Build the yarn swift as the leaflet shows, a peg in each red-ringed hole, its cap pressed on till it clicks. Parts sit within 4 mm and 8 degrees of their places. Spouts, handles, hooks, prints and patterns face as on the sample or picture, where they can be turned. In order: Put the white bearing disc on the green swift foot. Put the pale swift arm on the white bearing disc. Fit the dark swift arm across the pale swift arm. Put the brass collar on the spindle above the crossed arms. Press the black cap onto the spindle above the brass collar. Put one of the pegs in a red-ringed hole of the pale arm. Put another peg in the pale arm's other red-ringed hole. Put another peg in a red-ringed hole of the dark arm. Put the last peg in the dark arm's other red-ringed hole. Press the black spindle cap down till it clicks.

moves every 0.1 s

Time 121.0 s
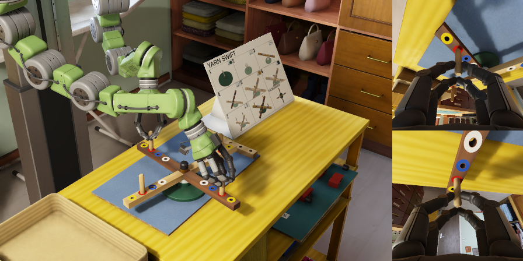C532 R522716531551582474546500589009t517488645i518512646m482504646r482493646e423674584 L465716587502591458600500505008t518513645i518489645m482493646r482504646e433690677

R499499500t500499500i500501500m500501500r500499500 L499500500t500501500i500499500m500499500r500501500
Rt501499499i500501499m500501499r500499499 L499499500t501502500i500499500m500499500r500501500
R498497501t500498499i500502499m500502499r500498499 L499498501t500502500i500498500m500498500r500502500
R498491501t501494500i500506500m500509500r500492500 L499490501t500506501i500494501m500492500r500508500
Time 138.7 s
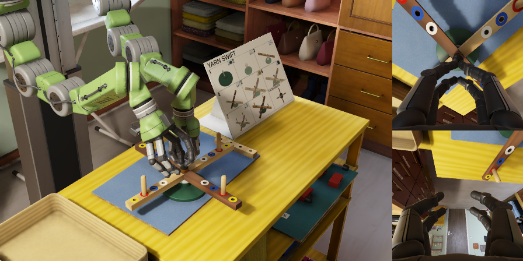C532 R490688509549582471551500586050t518467647i518533647m482533647r482467646e409672573 L493718557500600500600500504000t518507646i518495647m482494647r482506647e458661626

L500510502m500506497
L500509502
L499512502m500505497r500495497
L500515502m500505498
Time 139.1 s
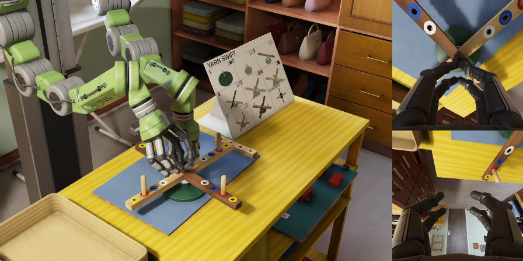C532 R490687509549582471551500586050t518467647i518533647m482533647r482467646e409672573 L493720557501600500600499504000t518508646i518496645m482494646r482506647e458662626

L501517502t500494498i500508498m500510496r500490496
L501517502r500489496
Lt500493498
Li500509498m500510496
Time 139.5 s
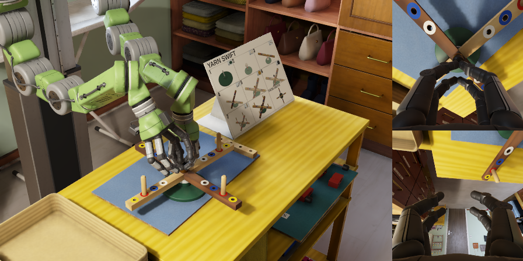C532 R490687510549582471551500586050t518467647i518533647m482533647r482467646e409672573 L493720557501600500600499504000t518508646i518496645m482494647r482506647e458661625

Lt500494498m500509496r500490496
L500515503t500496499i500507499m500508497r500492497
L500512503t500506500i500494501m500496499r500504499
L500508503t500520501i500478502m500480500r500521500
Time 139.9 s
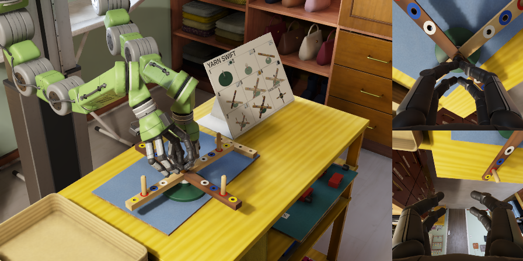C532 R490687509549582471551500586050t518467647i518533647m482533647r482467646e409672573 L493720556501600501600499504000t519509646i518496644m482492646r482507646e458661625

L500502503t500523501i500471502m500474500r500527500
L500491503t500522500i500468503e501500503
L498480505t500510500i500471503e501497502
L500470511t500503500i500491501
